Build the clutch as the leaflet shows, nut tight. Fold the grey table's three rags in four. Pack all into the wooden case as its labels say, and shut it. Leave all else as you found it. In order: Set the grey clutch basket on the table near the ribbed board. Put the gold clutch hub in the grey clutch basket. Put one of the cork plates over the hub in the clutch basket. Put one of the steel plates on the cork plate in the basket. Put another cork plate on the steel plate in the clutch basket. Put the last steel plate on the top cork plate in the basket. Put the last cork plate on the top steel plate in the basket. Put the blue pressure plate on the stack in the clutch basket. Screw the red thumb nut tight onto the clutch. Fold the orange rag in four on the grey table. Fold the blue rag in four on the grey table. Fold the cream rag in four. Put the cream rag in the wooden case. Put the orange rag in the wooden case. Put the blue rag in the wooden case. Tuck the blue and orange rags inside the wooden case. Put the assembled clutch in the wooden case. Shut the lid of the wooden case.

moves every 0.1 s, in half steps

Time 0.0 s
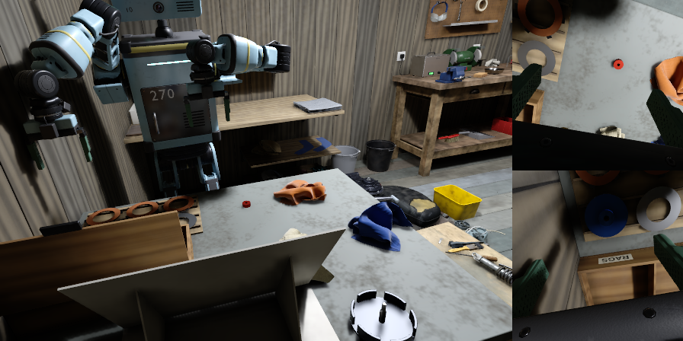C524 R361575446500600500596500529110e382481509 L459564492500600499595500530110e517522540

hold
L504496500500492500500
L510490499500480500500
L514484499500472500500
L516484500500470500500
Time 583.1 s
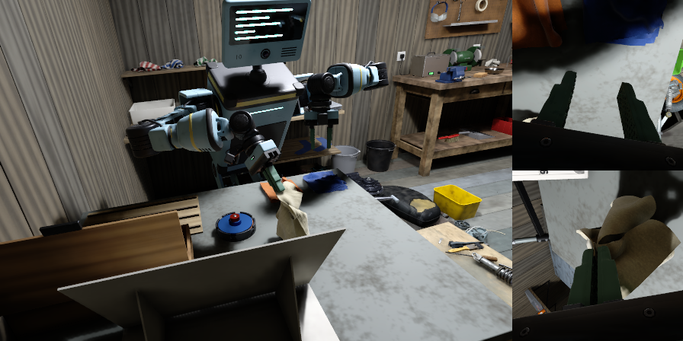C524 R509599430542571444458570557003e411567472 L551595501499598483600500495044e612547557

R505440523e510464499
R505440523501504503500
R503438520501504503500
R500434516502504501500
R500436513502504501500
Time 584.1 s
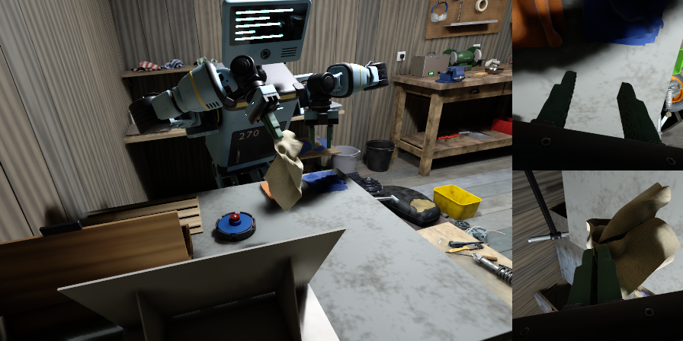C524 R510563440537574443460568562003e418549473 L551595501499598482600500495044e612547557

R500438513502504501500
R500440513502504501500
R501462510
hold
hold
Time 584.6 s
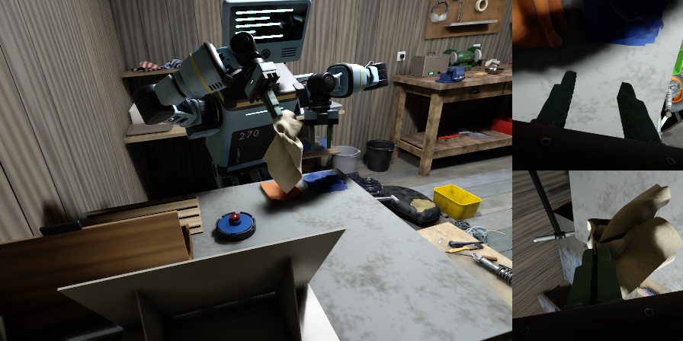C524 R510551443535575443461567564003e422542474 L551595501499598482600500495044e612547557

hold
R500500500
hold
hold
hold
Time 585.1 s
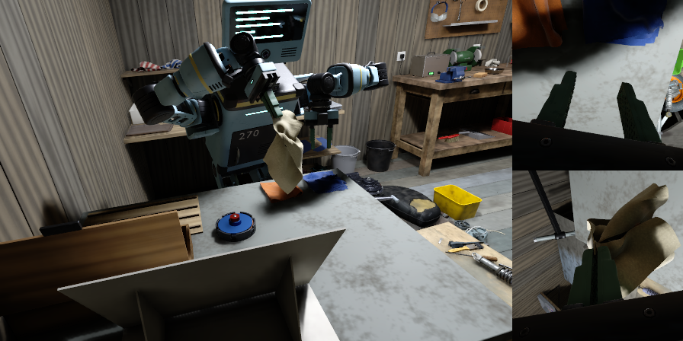C524 R510551442535575443461567564003e422542474 L551595501499598482600500495044e612547557

hold
hold
hold
hold
hold
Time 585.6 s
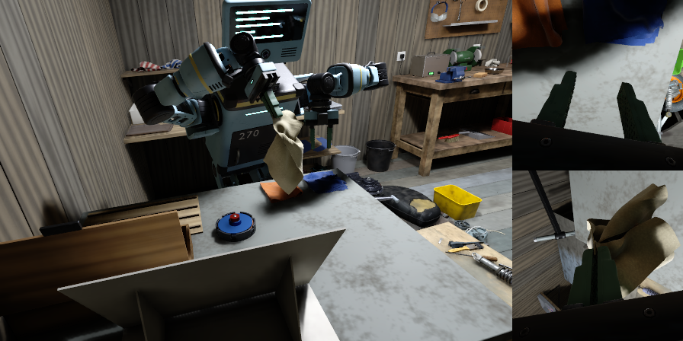C524 R510551442535575443461567564003e422542474 L551595501499598482600500495044e612547557

hold
hold
hold
hold
hold
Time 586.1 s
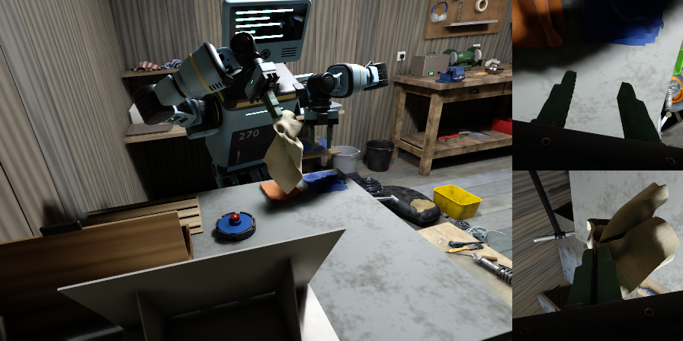C524 R510551442535575443461567564003e422542474 L551595501499598482600500495044e612547557

hold
hold
R500494500 L498492499496488507489
R502490501 L496484500492476514500
R504486502 L496480500490470518500
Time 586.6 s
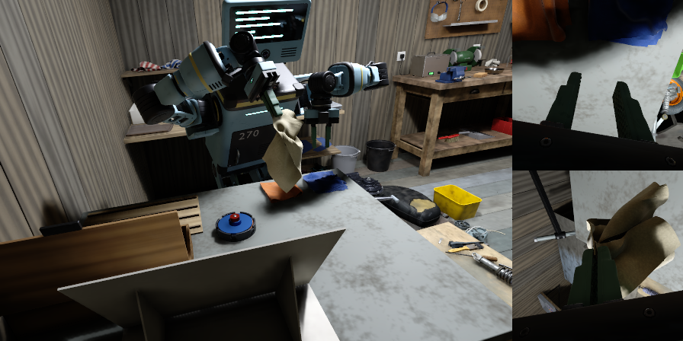C524 R510550442535575443461567564003e422542474 L551594501496598480600505504033e614547559

R502486501 L496480500490470518500
R500486500 L496480498490470518500
R502486501 L496480500490470518500e513494523
R502486501 L496480500490472518500e513494523
R502486501 L496480500490472518500e512498520
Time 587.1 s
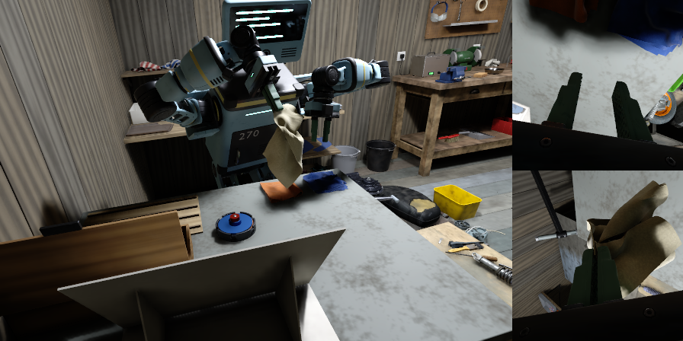C524 R511546443535575443461567564003e423540474 L550588501487594468593523530033e617546564

R502488501 L496480498490470518500e512498520
R503488499 L496480498490470518500e508496518
R503486499 L498478499490472518500
R502486501 L498480499493472517500
R502488501 L498480499490470518500
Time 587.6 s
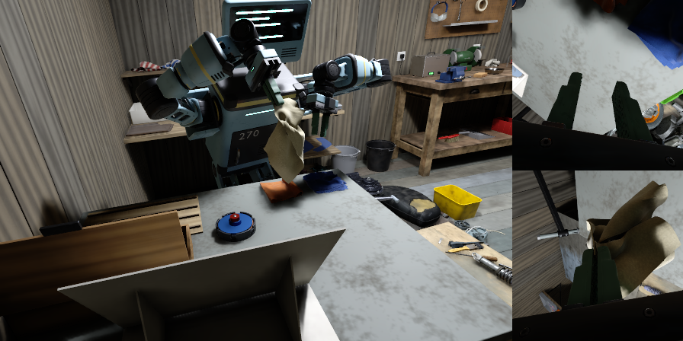C524 R512543443535575443461567564003e425538475 L549583500483589457578539549033e620546569

R502488501 L499478497490470518500
R502488501 L498478499490470518500
R502486501 L496480498492472519489
R502488501 L493484496495476522500
R502490501 L490486492497480526500
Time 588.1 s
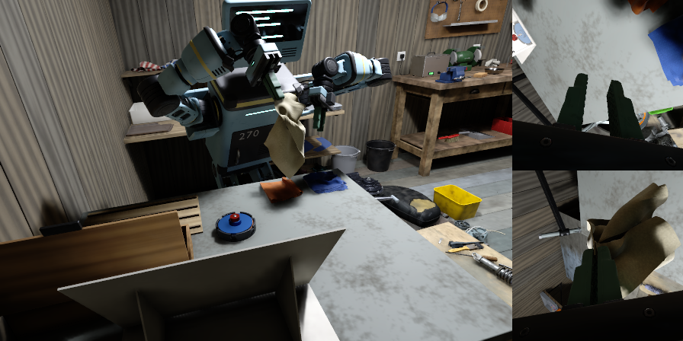C524 R512540443535575443461567564003e426537475 L548578500481582445555555563022e621545573

R503492499 L488486493498480529500
R502490501 L486486492498482529500e505506507
R502490501 L486486492498482529500e508504511
R502490501 L488486493498482529500
R502490501 L488486493499482531500
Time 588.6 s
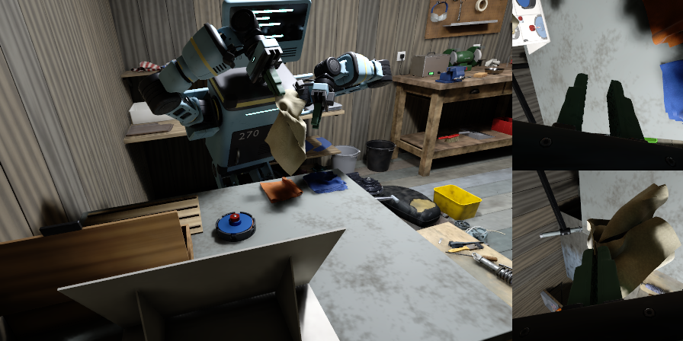C524 R513537443535575443461567564003e428535476 L545574498470573439524568570022e623547575

R502490501 L489486492499482531500
R502490501 L489486492498482529500
R500490500 L489484492498482529500
R500490500 L489484492498482529500
R502492501 L489486492498482529500
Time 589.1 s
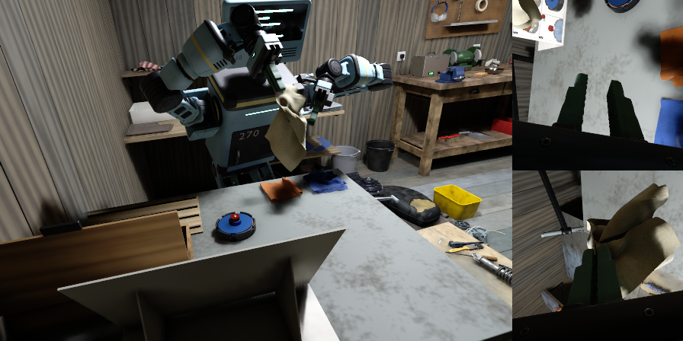C524 R513534443535575443461567564003e429534476 L542569495462563432492571570022e624551576

R502492501 L489486492497482530500
R502490501 L489484492499482531500
R502490501 L490484492500482530500
R502490501 L490484492498482529500e499508497
R503490499 L490486492498480529500e499504497
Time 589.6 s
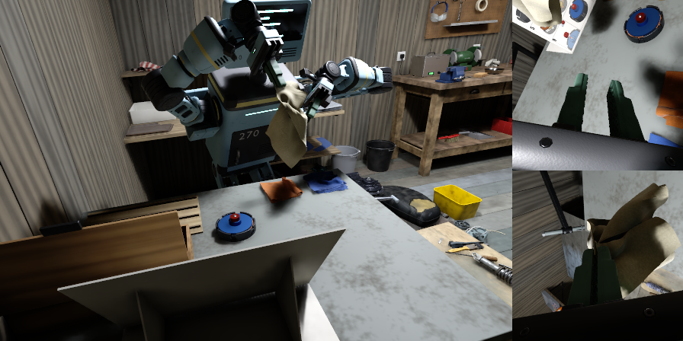C524 R513532443535575443461567564003e430533477 L539565493458550424461565565022e625554575

R502490501 L490486492498480529500
R502490501 L489484492497482530500
R500492500 L490486492499482531500
R500492500 L491484491500482530500
R502490501 L493486492499482527500
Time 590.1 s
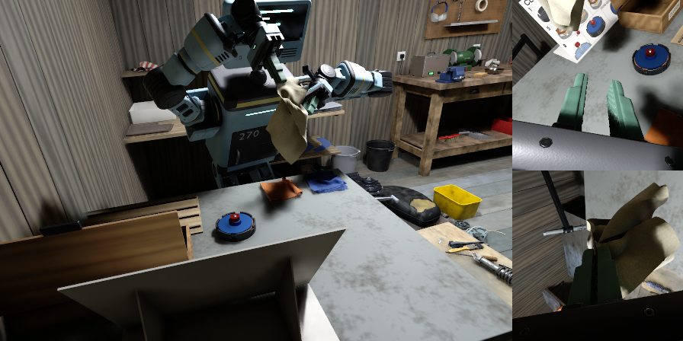C524 R514529443535575443461567564003e431531478 L536561491460538417434552555022e624558573

L496490495498490517500
L498496499499496506500
L500500500
hold
hold
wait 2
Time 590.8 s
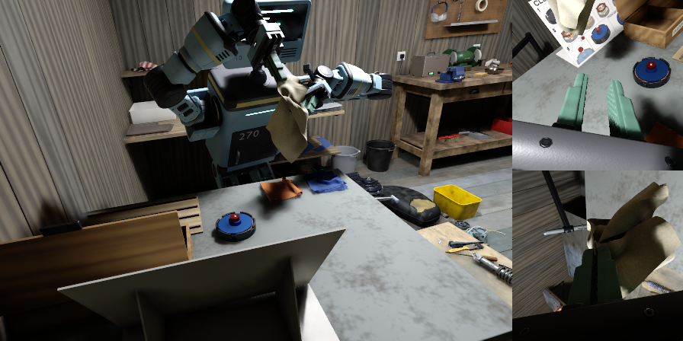C524 R514529444535575443461567564003e432531478 L536560490461534414428547551022e624559571

L491496488501498514496
L482492474503496529500
L479490468502496533500
L478490470502496533500e484522471
L478488470502496533500e484524471
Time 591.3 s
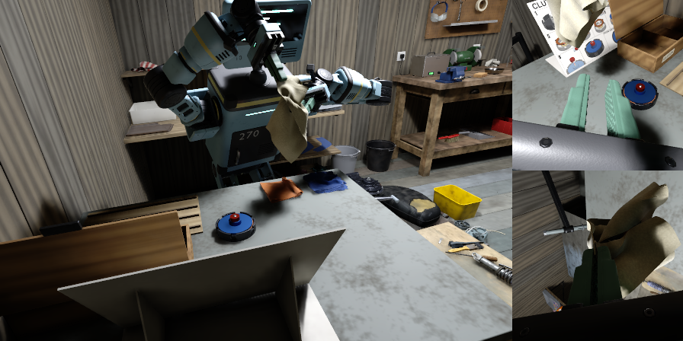C524 R514529443535575443461567564003e431531478 L532558484457526414418528550018e622565565

R500500500 L478488470502496533500
L480490471502494533500
L480488471502494533500
L481488469502496533500
L481488469502496533500
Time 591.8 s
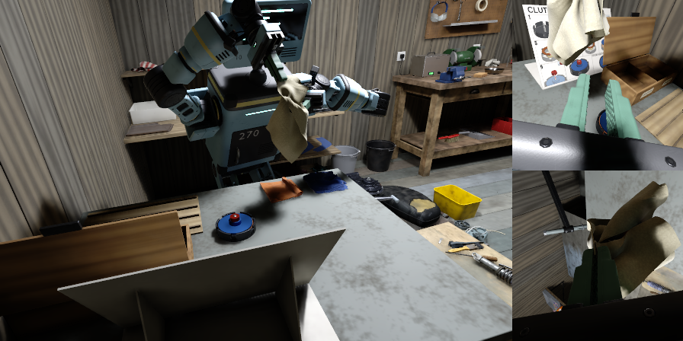C524 R514529443535575443461567564003e431531478 L527555477454516413412503547018e616575556

L480488471502494533500
L480490471502494533500e467540468
L480488471501496535500e465540472
L481488469501496535500
L482488470502496533500
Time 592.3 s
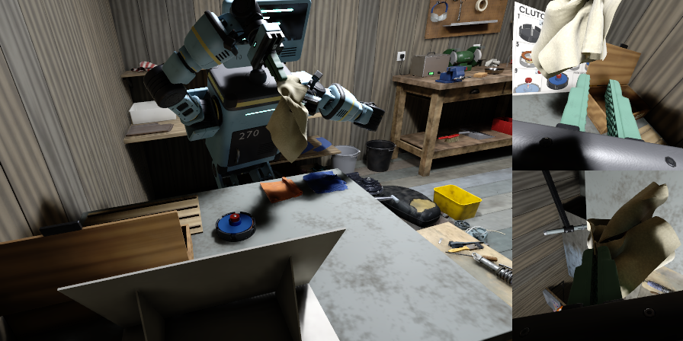C524 R514528444535574443461567564003e431531478 L521552468455502411414471543018e606586548

R499502497 L483492473503496531500
L489494483503496520500
L497498494501498507500
hold
hold
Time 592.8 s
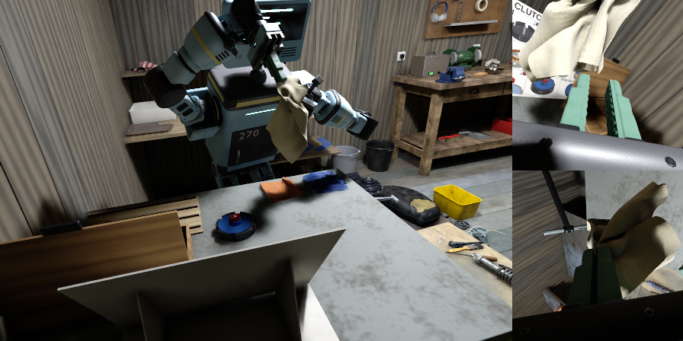C524 R514529443535575443461567564003e431531478 L518551464457497410419458540018e600592545

hold
hold
hold
hold
hold
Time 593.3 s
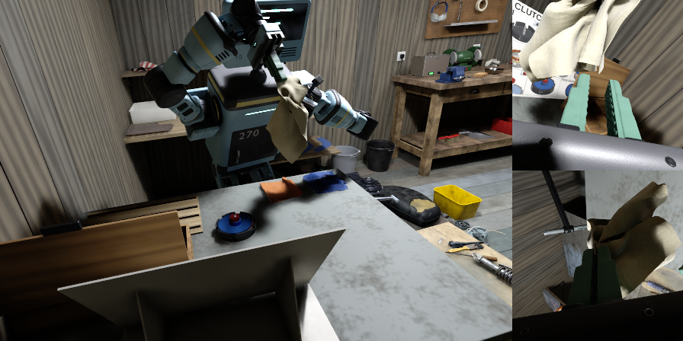C524 R514529443535575443461567564003e431531478 L518551464457497410419458540018e600592545

hold
hold
hold
L484498487
L472496476
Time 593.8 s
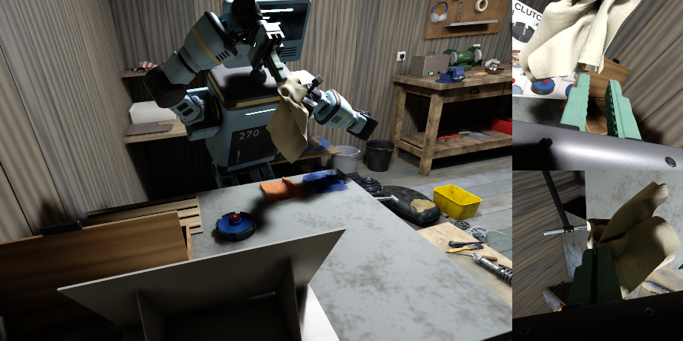C524 R514529443535575443461567564003e431531478 L518551463457497410419458540018e599592544

L473496474e476490478
L484498475e485490485
L490498476
R502498501 L491500479
L493498483
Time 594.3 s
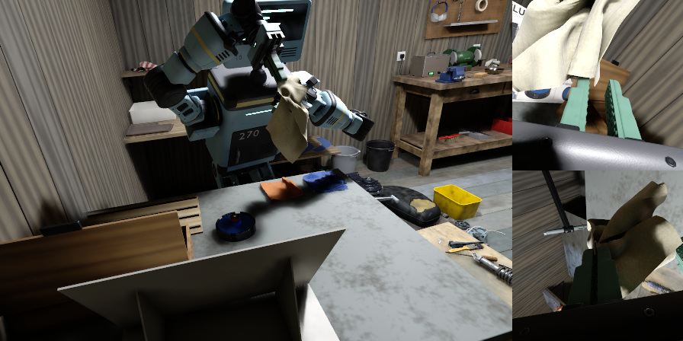C524 R514529443535575443461567564003e431531478 L513550456457497410419458540018e594590539

L496494486
L496492491
L498494492
hold
L501498498
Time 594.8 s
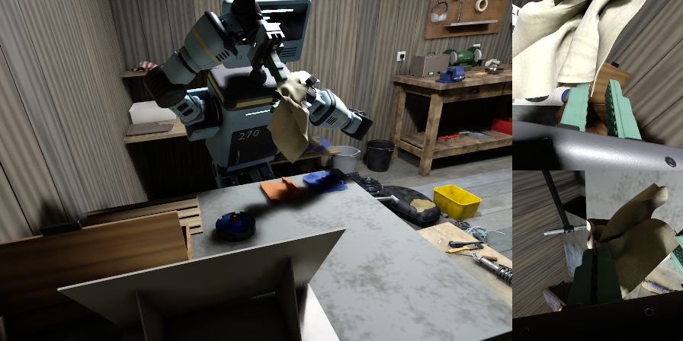C524 R514529443535575443461567564003e431531478 L512549454457497410419458540018e593589538

hold
hold
hold
hold
hold
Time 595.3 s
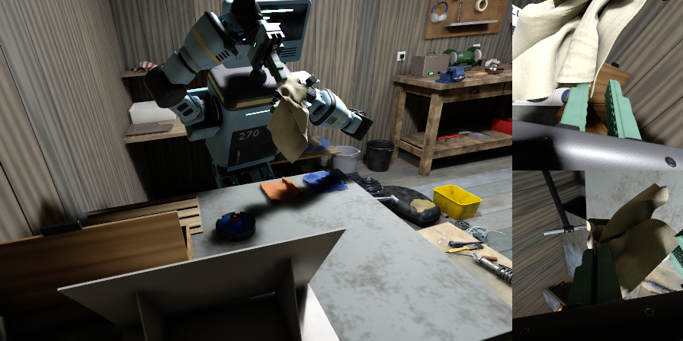C524 R514529443535575443461567564003e431531478 L512549454457497410419458540018e593589538

hold
hold
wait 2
L503502499500500500493
L505504496500500500482
L506506497
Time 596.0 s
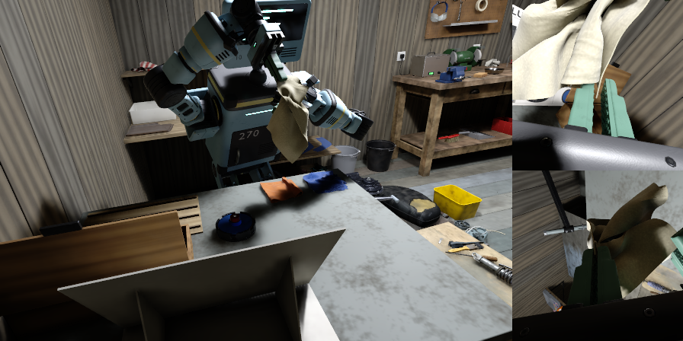C524 R514529443535575443461567564003e431531478 L512549454457497410419458540010e593589538

L506504497
L504502497
hold
hold
hold
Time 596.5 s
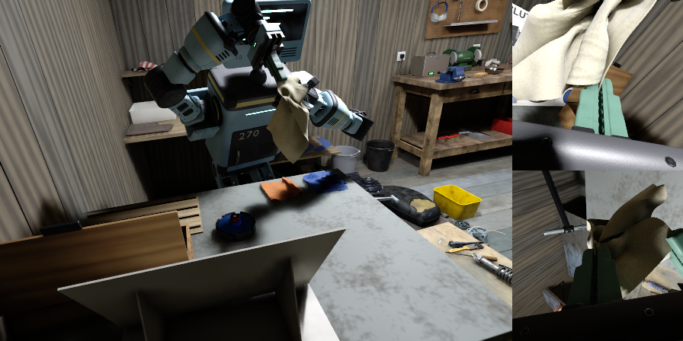C524 R514529443535575443461567564003e431531478 L513550453457497410419458540002e593590539

hold
hold
hold
hold
hold
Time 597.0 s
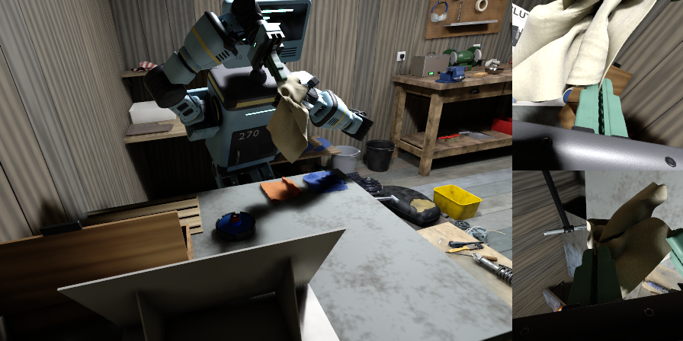C524 R514529443535575443461567564003e431531478 L513550453457497410419458540002e593590539

hold
hold
hold
hold
hold
R499508502503502499500 L505506503500506491500
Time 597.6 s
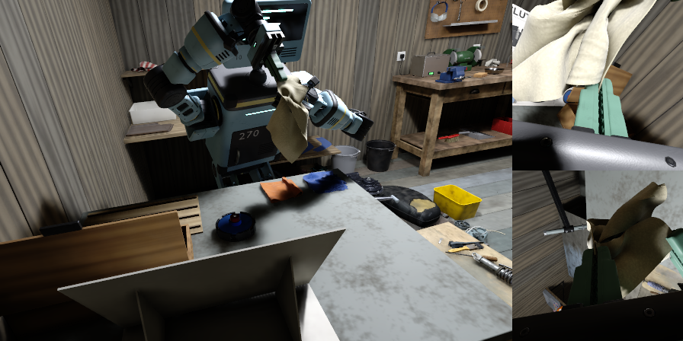C524 R514529443535575443461567564003e431531478 L513550453456497410419458541002e593590538

R496514503504502500500 L509514505501512485500
R496518503505502498500 L511516504502514480500
R496518503505502498500 L511516504502514480500e536454517
R496518503507500499500 L511516504502514480500e535450519
R496518503507500499500 L511516506502514480500e531450519
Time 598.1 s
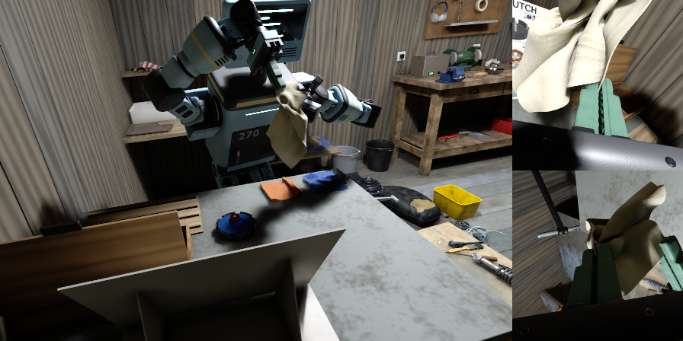C524 R513533444535577447462563568003e430533477 L516554454446507416418473551002e602580543

R498518504505502498500 L512516507502514480500e530450521
R498518504505502498500 L513516505502512480500
R496518503507502499500 L514514503502512480500
R496518503507502499500 L512512502502514480500
R496518503505500498500 L512512502502514480500
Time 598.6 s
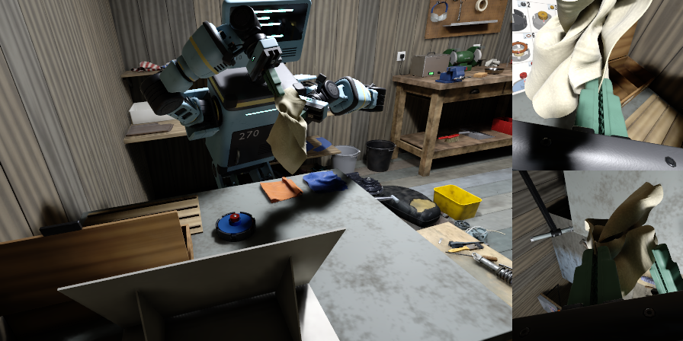C524 R512538445535580451464560572003e429536476 L520558455438519424421486560002e608566548

R496518503505500498500 L514510503502514480500
R496518503507502499500e491504500 L514510503502514480500
R496518503507502499500 L515510501502514480500
R496516503 L514510503502514480500
R496518503505500498500 L512510502502514480500
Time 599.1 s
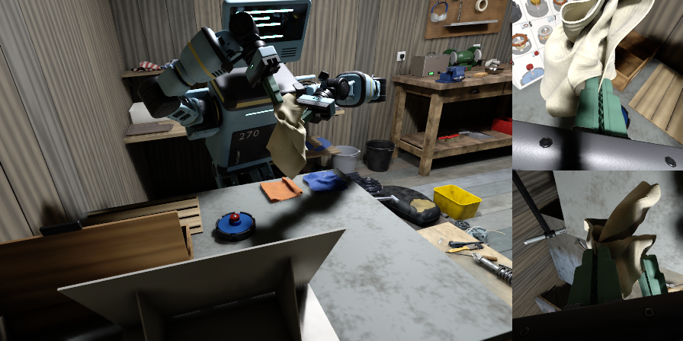C524 R511543445535581454465557574003e426538475 L523560456434530431427498569002e609559550

R497518505507502499500 L511510501501514478500e496494495
R498518504507502499500 L509508500500514479500
R498518504505500498500 L511506501502514480500
R496518503505500498500 L511506501502514480500
R496518503507502499500 L510506499502514480500
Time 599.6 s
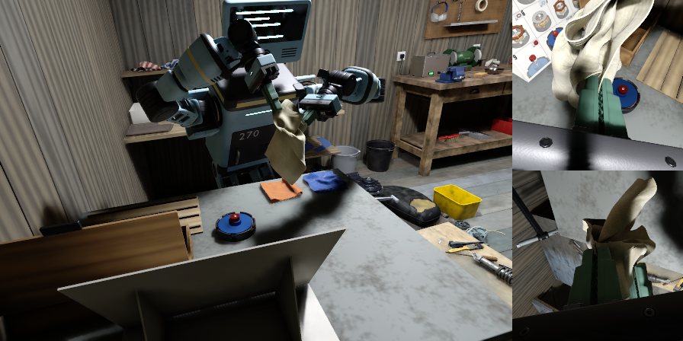C524 R511548446536583458466553578003e425541474 L526562456433543440438510577002e608558548

R496518503507502499500 L510506499502514480500
R496518503505502498500 L512504500502514480500
R496518503505502498500 L512506500500514479500
R495518504507500499500 L507506499500514479500
R496518503506500501500 L505506498502512480500
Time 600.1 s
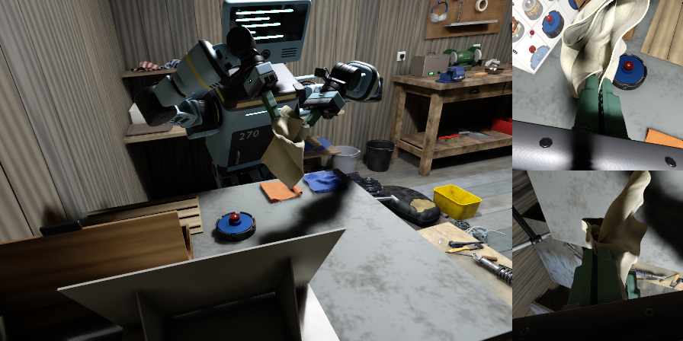C524 R510553447536585463468549581003e423543473 L529564456435556449451519585002e604556545

R496516503504502500500 L504506497502512480500
R498518504505502498500 L504506497502514480500
R496518503505502498500 L504506497502514480500
R496518503507500499500 L504504497502514480500
R498518504507500499500 L505506498502514480500
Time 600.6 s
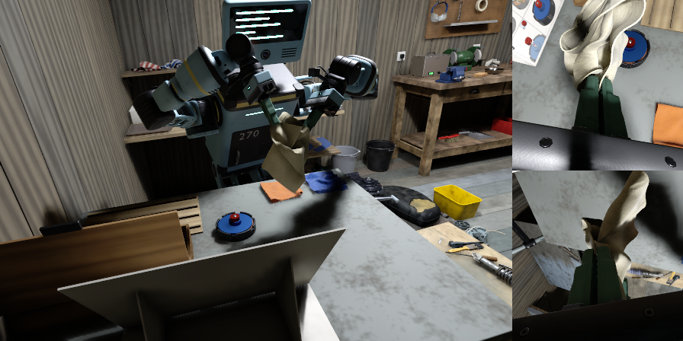C524 R509558448536587467469544584003e422546473 L530565455441570459468526591002e598552542

R498516504505502498500 L505506498501512482500
R499510502 L504504497500508488500
hold
hold
hold
